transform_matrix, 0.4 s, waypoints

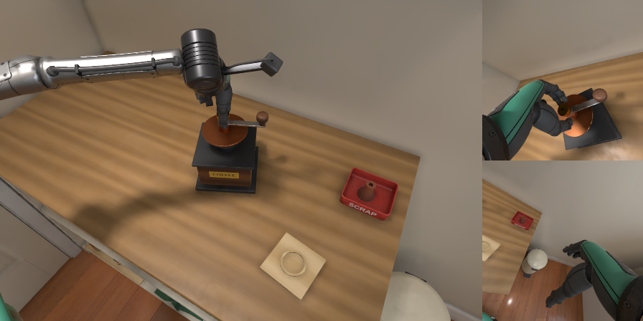R 441 -170 1131, 0 0 -100, 100 0 0, 96, tips 15 -12 123, 21 106 124, 4 106 125, -13 107 122, -28 104 102. L 566 366 1014, 1 -1 -100, -67 -74 0, 35, tips 15 -21 124, 24 -72 125, 7 -72 125, -10 -40 66, -22 -39 59. Base. Camera 270 3 1429, 43 46 -78, 70 -71 -3
right matrix: 0.000 1.000 0.002 0.441 1.000 0.000 0.000 -0.170 0.000 0.002 -1.000 1.131; gripper: 0.096; thumb: 0.015 -0.012 0.123; index: 0.021 0.106 0.124; middle: 0.004 0.106 0.125; ring: -0.013 0.107 0.122; little: -0.028 0.104 0.102
left matrix: 0.739 -0.674 0.009 0.566 -0.674 -0.739 -0.005 0.366 0.010 -0.002 -1.000 1.014; gripper: 0.035; thumb: 0.015 -0.021 0.124; index: 0.024 -0.072 0.125; middle: 0.007 -0.072 0.125; ring: -0.010 -0.040 0.066; little: -0.022 -0.039 0.059
base: 0.000 0.000 0.000

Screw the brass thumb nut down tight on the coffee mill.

right matrix: 0.000 1.000 0.001 0.441 1.000 0.000 0.001 -0.170 0.001 0.001 -1.000 1.131
left matrix: 0.984 0.176 0.000 0.567 0.176 -0.984 0.003 0.366 0.000 -0.003 -1.000 1.015; gripper: 0.036; thumb: 0.016 -0.021 0.124; little: -0.021 -0.039 0.060
